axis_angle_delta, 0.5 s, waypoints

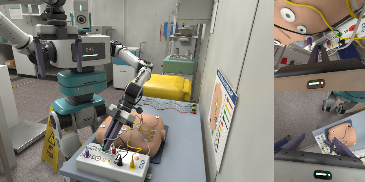R 370 -240 373, 0 0 -100, 0 100 0, 128. L 522 -153 72, 0 -57 -82, 100 1 0, 14. Base. Camera 1048 -482 538, -68 65 -34, 68 73 3

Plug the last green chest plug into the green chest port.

right position: 0.0 0.0 0.0
left position: 0.0 0.0 2.0; rotation: 0.95 -0.31 -0.08 0.1; gripper: 0.7
base: 0.0 0.0 0.0
